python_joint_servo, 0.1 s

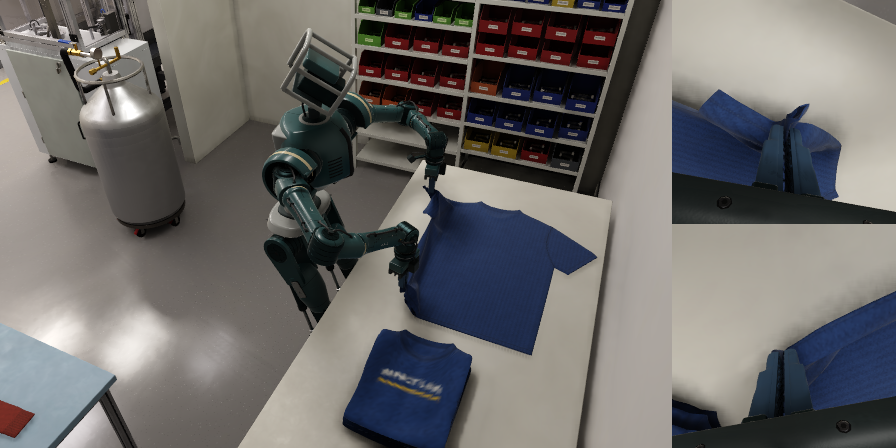R joints 86 46 -107 107 82 -72 75, 423 -193 879, -1 0 -100, 21 98 0, 4. L joints 48 61 -53 123 74 -99 61, 371 263 940, 1 0 -100, -13 99 0, 4. Torso joints 429. Base. Camera 802 -1417 2156, -35 70 -63, 90 43 -3
right.servo_j([1.507, 0.801, -1.873, 1.872, 1.425, -1.252, 1.308])
right.gripper.move(0.004)
left.servo_j([0.845, 1.068, -0.924, 2.144, 1.285, -1.728, 1.071])
left.gripper.move(0.004)
torso.move(0.429)
base.move(0.000, 0.000, 0.000)

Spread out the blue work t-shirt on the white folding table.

right.servo_j([1.495, 0.814, -1.884, 1.902, 1.404, -1.244, 1.262])
right.gripper.move(0.002)
left.servo_j([0.787, 1.119, -0.936, 2.216, 1.262, -1.678, 1.060])
left.gripper.move(0.002)
